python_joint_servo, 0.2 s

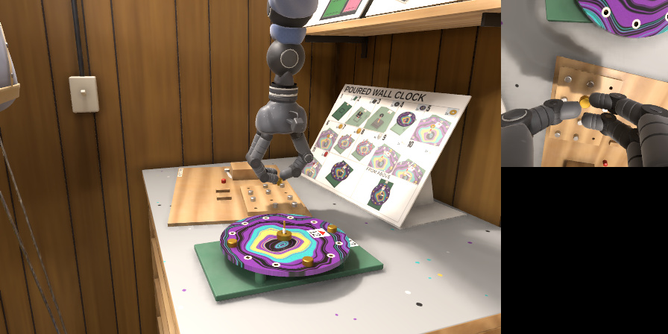R joints 93 25 -112 106 -65 -2 -10, 692 -27 78, -2 8 -100, -100 1 2, 4, tips 0 -16 159, 15 15 161, -15 7 159. Torso joints 769. Camera 385 -804 337, 29 92 -27, 95 -30 0
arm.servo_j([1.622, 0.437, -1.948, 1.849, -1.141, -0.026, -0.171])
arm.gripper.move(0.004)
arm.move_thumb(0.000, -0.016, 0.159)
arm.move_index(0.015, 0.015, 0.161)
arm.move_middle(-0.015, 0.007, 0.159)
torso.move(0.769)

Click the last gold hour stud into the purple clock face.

arm.servo_j([1.636, 0.537, -1.966, 1.956, -1.143, -0.047, -0.173])
arm.gripper.move(0.000)
arm.move_thumb(0.000, -0.012, 0.157)
arm.move_index(0.015, 0.009, 0.158)
arm.move_middle(-0.015, 0.006, 0.158)
torso.move(0.771)
